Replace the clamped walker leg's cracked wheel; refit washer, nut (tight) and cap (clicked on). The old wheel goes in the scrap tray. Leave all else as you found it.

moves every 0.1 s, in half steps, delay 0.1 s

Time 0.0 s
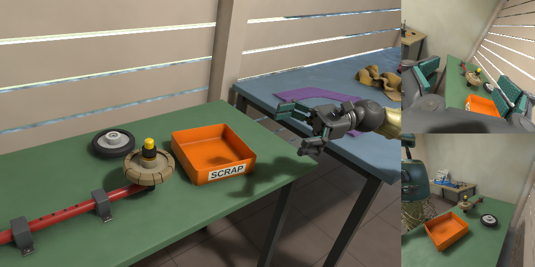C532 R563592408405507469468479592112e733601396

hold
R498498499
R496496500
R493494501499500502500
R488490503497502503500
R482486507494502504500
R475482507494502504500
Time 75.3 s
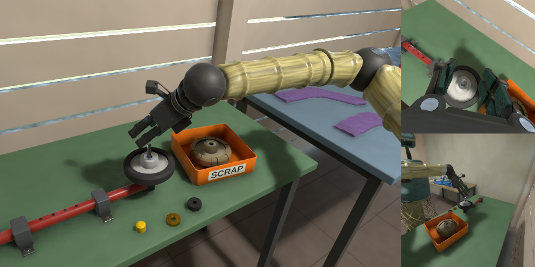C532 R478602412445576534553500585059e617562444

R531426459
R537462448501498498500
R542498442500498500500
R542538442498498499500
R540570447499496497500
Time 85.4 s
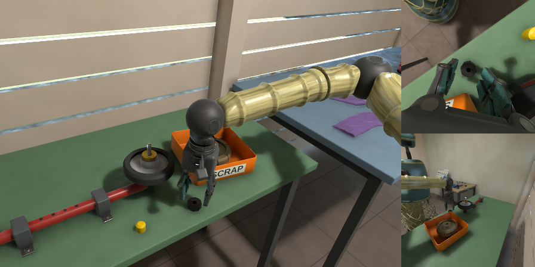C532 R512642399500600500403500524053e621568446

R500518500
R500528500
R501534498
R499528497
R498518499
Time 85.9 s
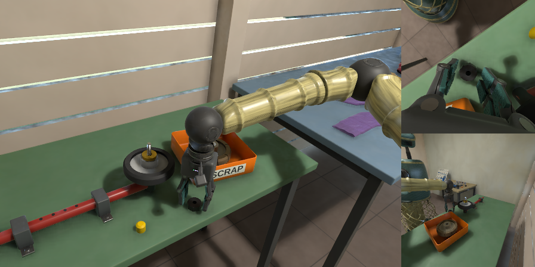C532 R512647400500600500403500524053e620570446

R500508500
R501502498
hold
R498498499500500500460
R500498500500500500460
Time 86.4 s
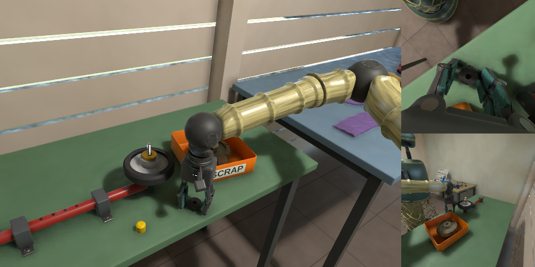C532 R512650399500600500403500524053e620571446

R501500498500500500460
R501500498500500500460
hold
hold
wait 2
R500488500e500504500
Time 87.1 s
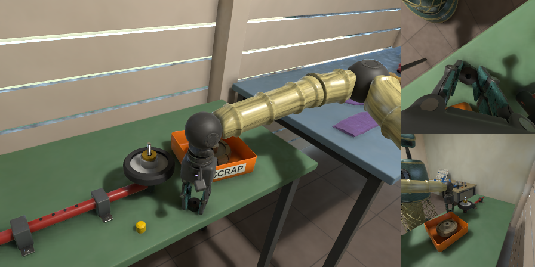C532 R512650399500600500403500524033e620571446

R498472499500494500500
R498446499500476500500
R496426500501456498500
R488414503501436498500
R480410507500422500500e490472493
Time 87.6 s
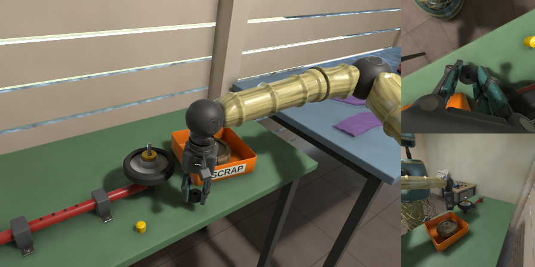C532 R512639400500600500400500507033e621568446

R473416508500418500500e481480494
R467422512500416500500
R460432513501416498500
R453438515503416499500
R442444519502416501500
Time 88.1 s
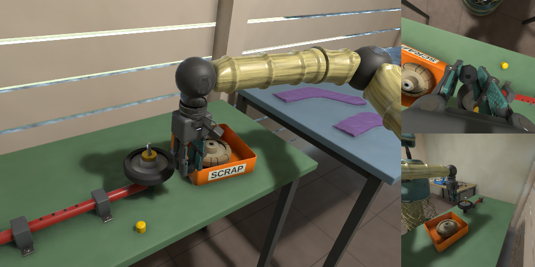C532 R504618403500600499423500436033e615561444

R436452523502416501500e444494489
R428464526500420500500
R426474525500428500500
R437484521502444501500
R453494515502462501500
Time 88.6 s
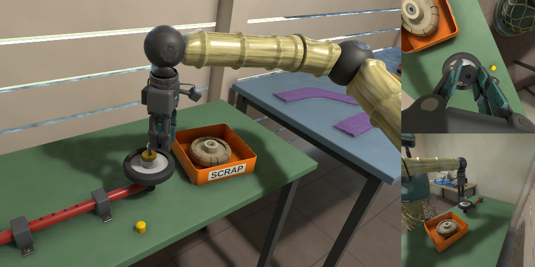C532 R486606410501600499487499401033e600558441

R470502509501478503500
R484506506501488503500
R494506504
hold
R499500497
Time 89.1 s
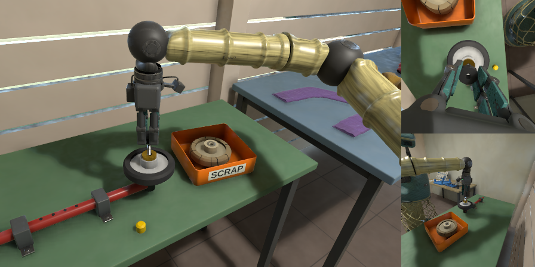C532 R479606413500600500508500400033e594558439

hold
hold
hold
R500502500
R502506501
R503510499
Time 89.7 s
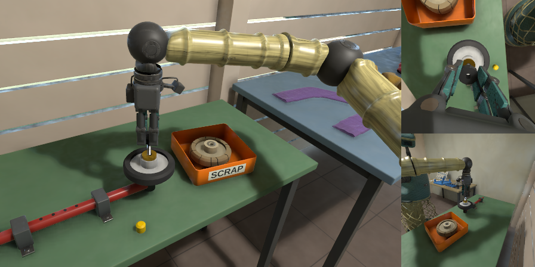C532 R478607412500600500508500400033e594558439

R501516498
R498522499
R498528499
R501528498
R501526498
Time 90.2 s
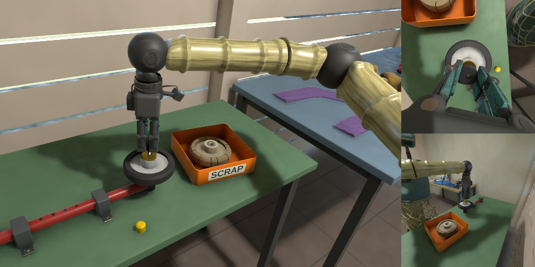C532 R479612412500600500508500400033e594560440

R501516498
hold
hold
R498504499500542500500
R498504499500586500500e498500499
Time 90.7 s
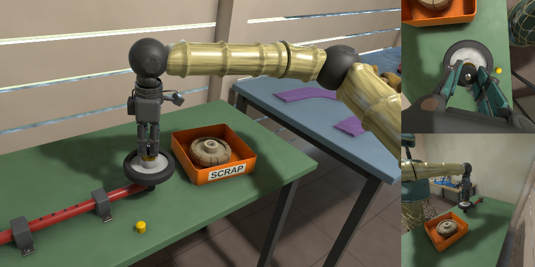C532 R479615412500600500504500400033e595561440

R499504497500604500500
R499504497500604500500
R499504497500604500500
R499504497500604500500
R499504497500606500500e501492498
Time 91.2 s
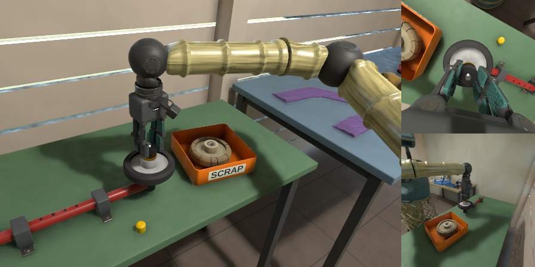C532 R479615413500600500421500439033e595559439

R499504497500606500500
R499504497499606502500
R499504497499604502500
R497504497500604500500e499490497
R497504497499606502500
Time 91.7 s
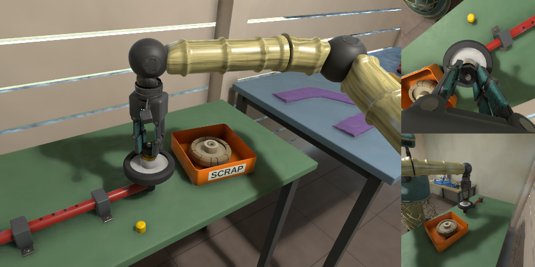C532 R479615413500600500405500531033e595555439

R497504497499606502500
R497502497499606502500
R497502497499606502500e501492498
R497502497499604502500
R497502497501604503500
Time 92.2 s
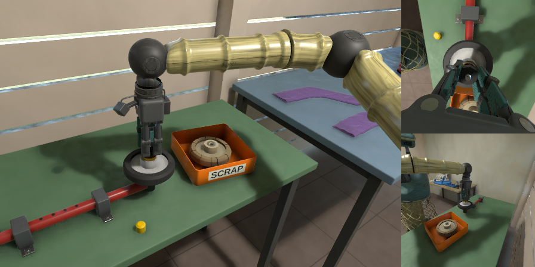C532 R479615413501600500472500596033e595552438

R497502497501606503500
R497502497501606503500
R496502498501606503500e500486496
R496502498501606503500
R496502498501606503500
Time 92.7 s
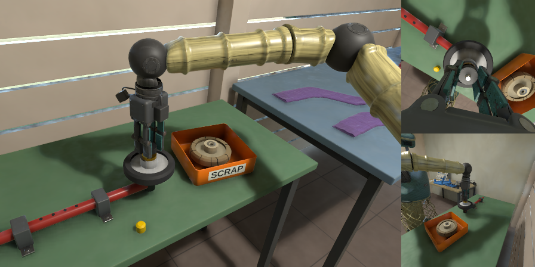C532 R479615412501600499564500577033e595547436

R496502498501604503500
R496502498501604503500e498486495
R496502498502606501500
R496502498501606503500
R498502499501606503500
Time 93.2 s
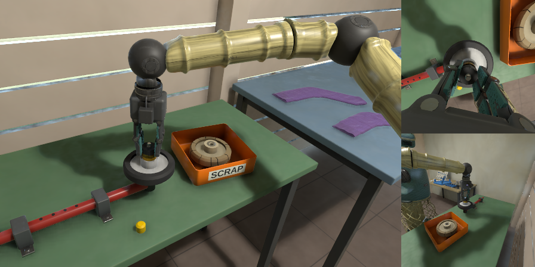C532 R479615412500600499600499491033e595542435

R498502499502606501500
R498502499502604501500e499478491
R498502499502594501500
R498502499502558501500
R498502499502520501500
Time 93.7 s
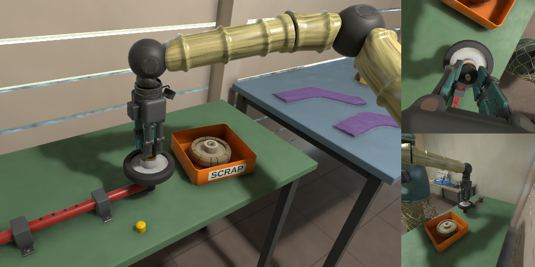C532 R479615412500600499554499416033e594536432

hold
hold
R499502497502496501515
R499502497502486501500
R499502497502450501500
R500500500502416501500
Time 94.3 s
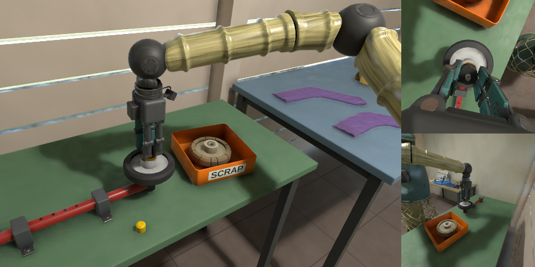C532 R479615412500600499554499416045e594536432

R500498500500400500500e503528512
R500498500500396500500
R500500500501396498500
R501500498501398498500
R501500498500396500500
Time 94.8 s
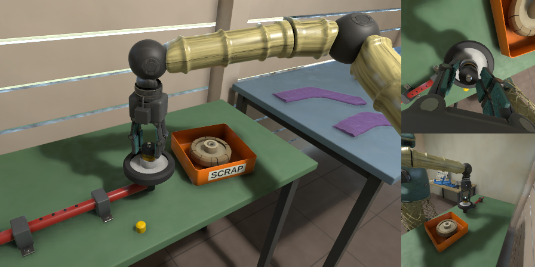C532 R479615412500600500599500489048e595541434

R500500500500396500500e502526510
R500498500500398500500
R499500497500398500500
R499500497500396500500
R501500498500396500500
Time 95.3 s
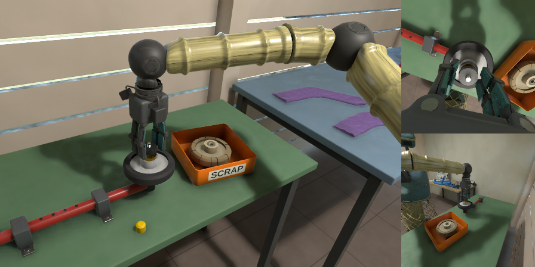C532 R479615412500600500565500576048e595547436

R500500500500396500500e500522506
R500500500502398501500
R500500500502398501500
R501498498501396498500
R499498497501396498500e496520505
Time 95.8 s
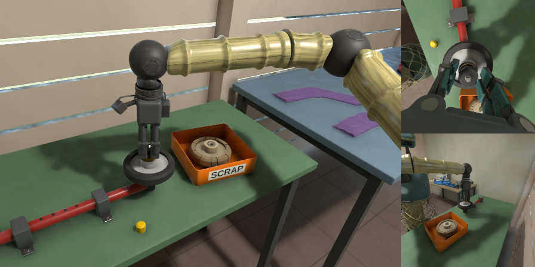C532 R479616412500600500474500597048e595551438

R498500499500398500500
R500502500500398500500
R500498500500398500500
R499498497501396498500
R501500498501396498500e497518503
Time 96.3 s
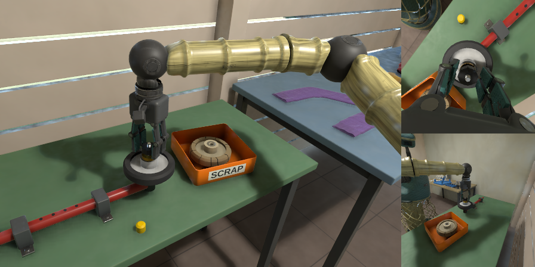C532 R479615412500600500406500534048e595555439

R501502498500398500500
R500500500500398500500
R500498500502396501500
R499498497502396501500
R501500498501396498500e497518503
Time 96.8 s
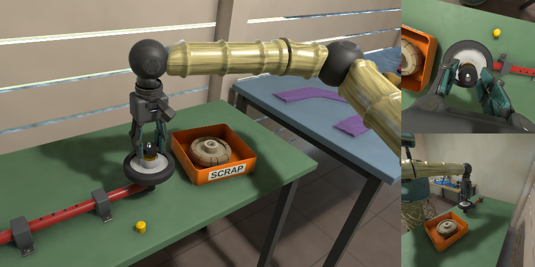C532 R479615412500600500419500442048e595559439

R500500500501396498500
R498500499500396500500
R501498498500408500465
R501500498500448500500
R500500500500498500500
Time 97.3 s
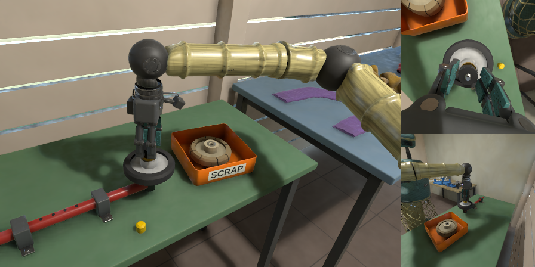C532 R479615412500600500500500400045e595562440

R499500497500550500500
R499500497500588500500e498498499
R499502497500602500500
R499502497500604500500
R499502497500604500500
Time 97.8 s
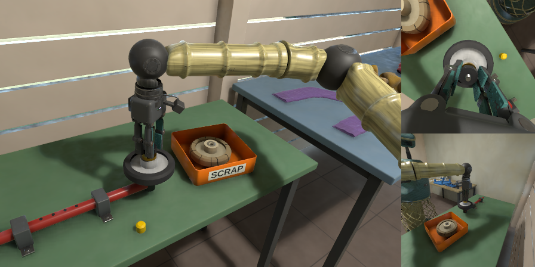C532 R479615413500600500454500411034e595561440

R499502497499602502500
R499502497499604502500
R499502497499604502500e501492498
R499502497499604502500
R499502497499604502500
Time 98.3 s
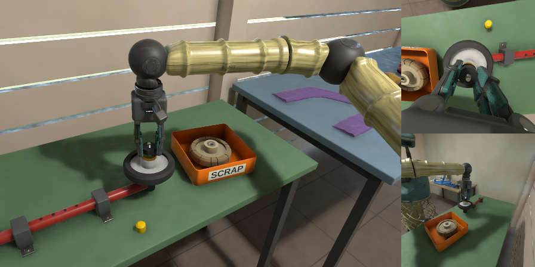C532 R479615413500600500401500487034e595557439

R499502497499604502500e501490498
R499502497499604502500
R499502497499602502500
R499502497501602503500e501492498
R499502497501604503500
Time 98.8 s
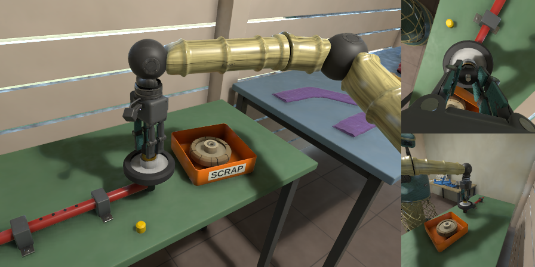C532 R479615412501600500434501575034e595553438

R499502497501604503500
R499502497501602503500
R499502497501604503500
R499502497502604501500
R499502497502604501500e500488496
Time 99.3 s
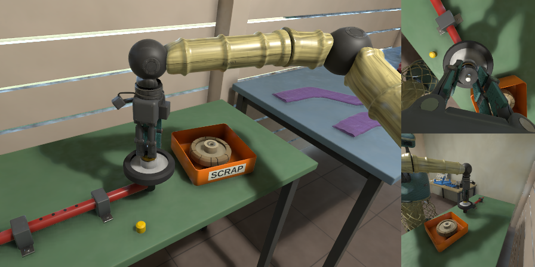C532 R479615412500600499524500597034e595549437

R499502497502602501500
R499502497502602501500
R499502497502602501500
R499502497502604501500
R499502497502604501500e500486496
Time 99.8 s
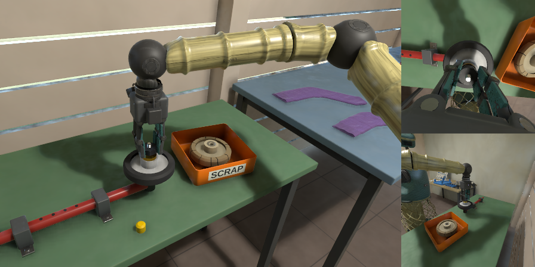C532 R479616412500600500594500535034e595544435

R499502497502604501500
R499502497502602501500
R499502497502602501500
R499502497502604501500
R499502497502592501500
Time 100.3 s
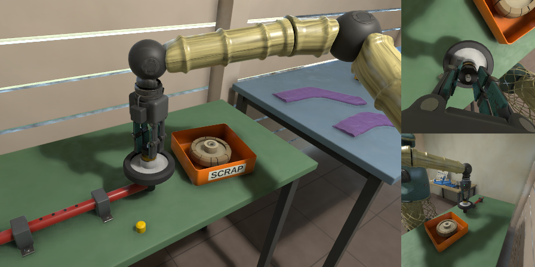C532 R479616412500600500582499443034e594539433

R499502497502552501500
hold
hold
R499502497502496501514
R499502497502486501500
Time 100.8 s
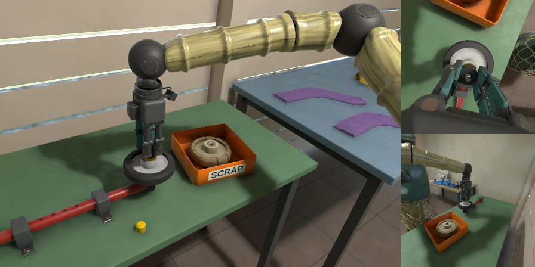C532 R479616412500600500551499414034e594535432

R499502497502450501500e503518508
R498500499500414500500
R500498500500400500500
R500498500500398500500
R501498498500398500500e502522510
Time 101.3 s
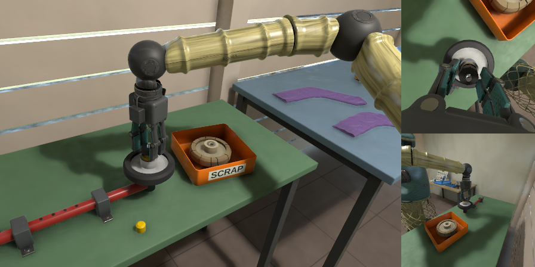C532 R479616412500600500588500453048e595540433

R500500500500396500500
R500502500500396500500
R498500499502396501500e501524509
R499498497502398501500
R501500498501398498500
